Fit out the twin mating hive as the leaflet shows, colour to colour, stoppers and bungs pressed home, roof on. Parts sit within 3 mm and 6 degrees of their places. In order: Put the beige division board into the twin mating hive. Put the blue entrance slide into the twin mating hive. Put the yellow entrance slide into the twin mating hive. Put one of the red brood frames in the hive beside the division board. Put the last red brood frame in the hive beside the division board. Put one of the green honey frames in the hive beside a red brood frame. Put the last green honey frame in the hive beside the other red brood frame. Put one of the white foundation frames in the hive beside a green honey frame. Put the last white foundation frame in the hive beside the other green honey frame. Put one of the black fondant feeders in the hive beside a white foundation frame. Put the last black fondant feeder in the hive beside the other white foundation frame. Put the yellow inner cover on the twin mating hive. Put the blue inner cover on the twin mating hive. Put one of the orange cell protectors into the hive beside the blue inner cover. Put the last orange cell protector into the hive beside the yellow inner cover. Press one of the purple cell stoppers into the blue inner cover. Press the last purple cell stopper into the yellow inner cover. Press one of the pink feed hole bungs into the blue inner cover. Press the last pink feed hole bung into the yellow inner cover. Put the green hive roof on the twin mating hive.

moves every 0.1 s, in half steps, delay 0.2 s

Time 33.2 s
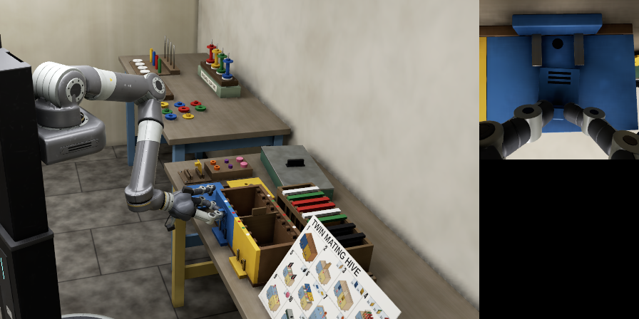C525 R496739648586535536464493593008t500482675i530597676m500514678r470603674e430655701

R501502498
R501504498498500499500
R500504500496500499500
R498506503494500498500
R498506503494500498500
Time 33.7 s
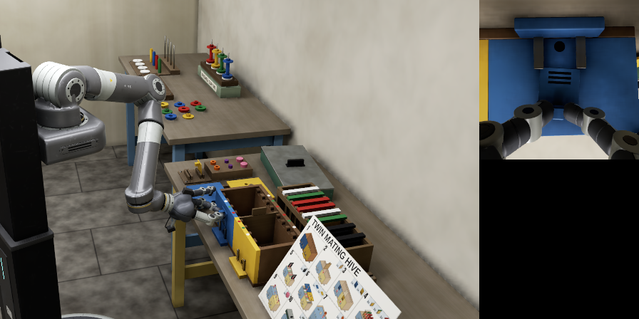C525 R496740647586535536464493593008t500482675i530597676m500514678r470603674e431656701

R499504502
hold
hold
R500512503497500498500
R500524503495500496500
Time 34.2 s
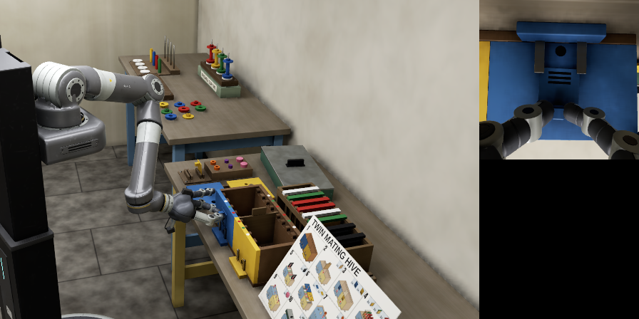C525 R496741648587536535464497593008t500482675i530597676m500514678r470603674e429656702

R499528502497500498500
R499526502
R500524500
R502520501
hold
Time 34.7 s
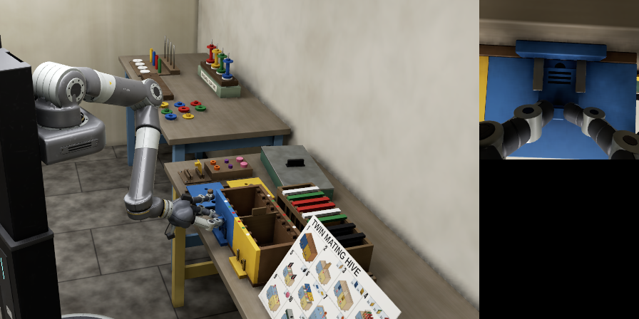C525 R496747648587535534464500593008t500482675i530597676m500514678r470603674e428660701

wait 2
Rt500507497m500490496r500503498
R501502498t500501500m500499500r500501500
Rt500498500m500501500
Rt500497500m500502500
R502500501t500496500m500503500r500501500
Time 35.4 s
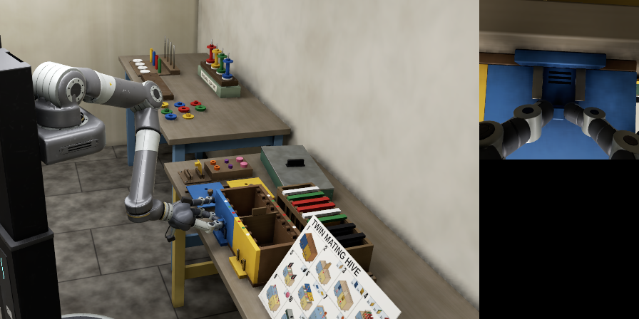C525 R496749648587535534464500593009t500482675i530597676m500515678r470602674e428661700

Ri500502499m500503500
Rt500497500i500504498m500503500r500502499
Rt500497500
R490496497i500502499
R472488494t500498500
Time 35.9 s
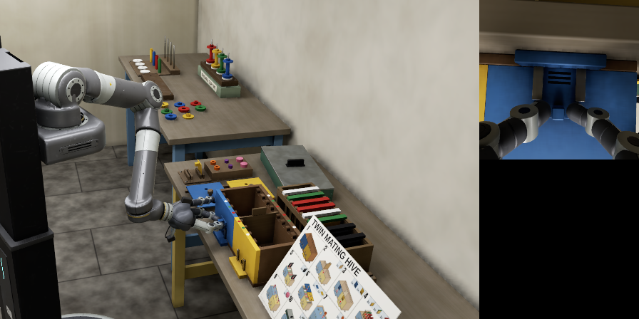C525 R496749648587535534464500593017t500478675i530598675m500519678r470603673e428661700

R457484508500498500500t500501500i500510494r500509494e488488513
R450480538i500516490r500508495e476468527
R447480566i500516489r500513490e463452537
R448482586498498499500i500515489r500508494e458438541
R451484595i500510492r500509493e457430538
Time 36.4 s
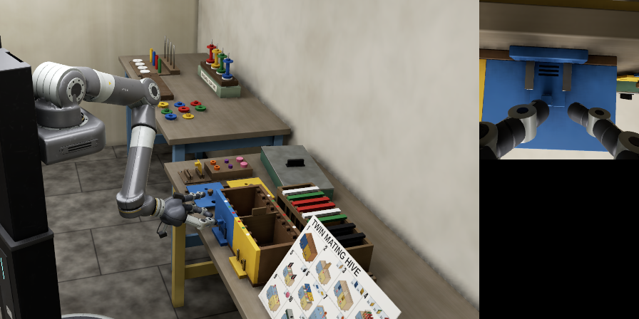C525 R486745653587535534463500593019t500477675i530611668m500520678r470612668e422655706

R452484596500498500500i500507495r500507494e459428532
R453484595i500503497r500505495e460428528
R457484597e465428521
R459488601502498501500i500501499r500504496e469434515
R462490601i500503497r500503497e472436512
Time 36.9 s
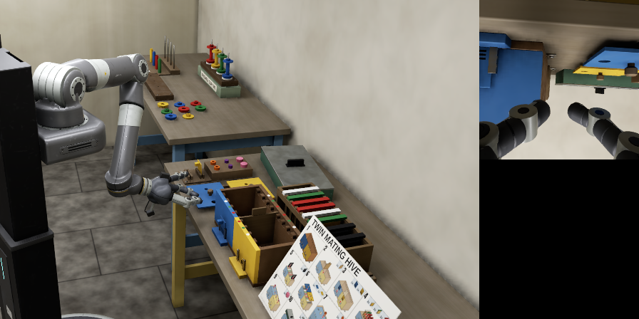C525 R474741677587536535462501593019t500478675i530624658m500520678r470621660e413639713

R466494601i500503497r500503497e474442508
R471496605500498500500i500505496e482450504
R475498606i500503497r500503497e486458502
R480502606i500504496r500503497e490470500
R481504605r500503497e490478500
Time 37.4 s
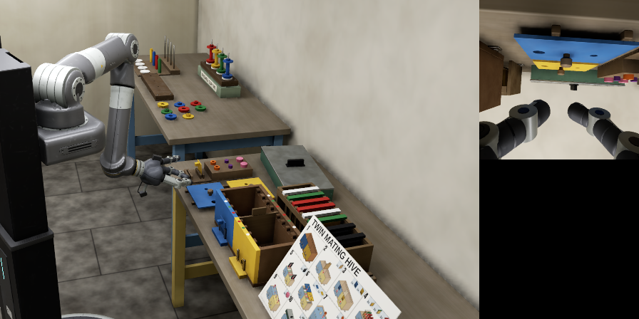C525 R463739708586536536461501592019t500478675i530623659m500520678r470618662e405620716

R480502606i500501499r500503497e493482500
R480502606r500505496
R482504606
R493514599r500506495
R509532583r500505496
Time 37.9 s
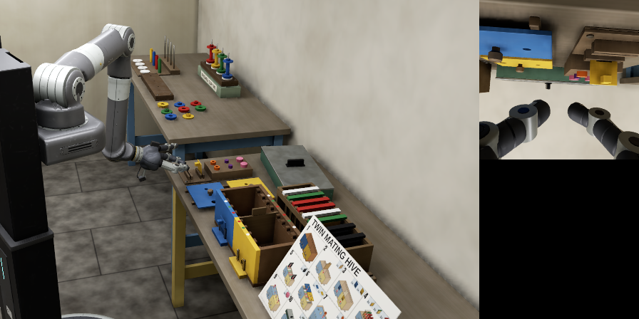C525 R458740735587535536462501592019t500478675i530625657m500520678r470616664e403617716

R524538559r500504496e524542498
R526534532e522534496
R519524509
R508510499
hold
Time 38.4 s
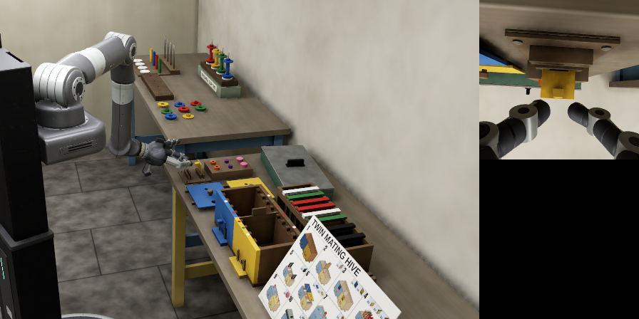C525 R460747755587535535462501592019t500478675i530625657m500520678r470623658e404625717

R501500498
hold
R506502502
R516506505
R523510506
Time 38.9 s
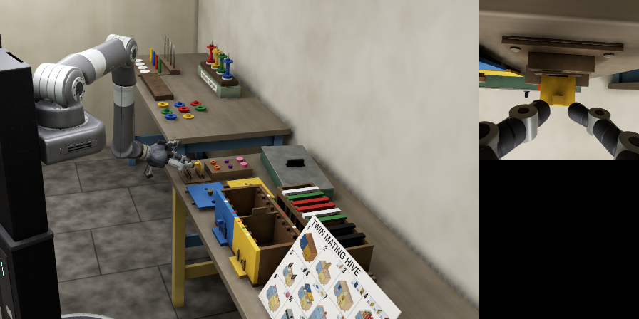C525 R461748755586536536461500592019t500478675i530625657m500520678r470624657e405626716

R521510508
R518508506
R515504506
R512504504
hold
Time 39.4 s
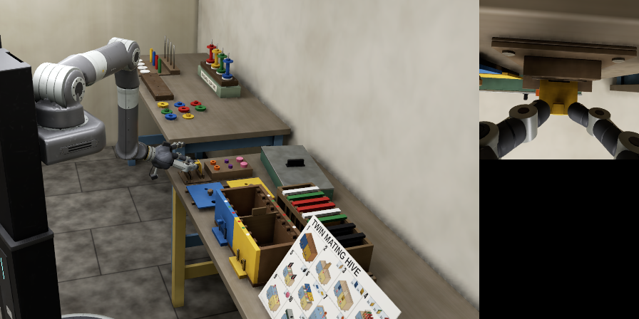C525 R466751757586536536461501592019t500478675i530625657m500520678r470624657e407628716

R500500500
Rt500503501m500496500
Rt500504501m500495500
Rt500504500m500495500
R502500501t500505500m500495500
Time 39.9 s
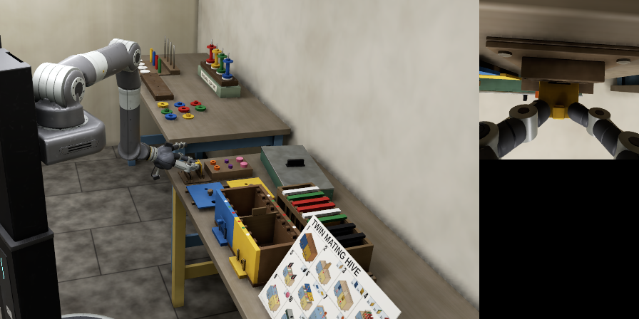C525 R468751757586536536461501592017t500478676i530625657m500519678r470624657e408629716

Rt500502499m500496499
Rt500507497i500495504m500489495r500496504
Rt500512495i500493506m500482491r500493506
Rt500513494i500492506m500480490r500493506
Rt500513494i500492506m500480491r500492506
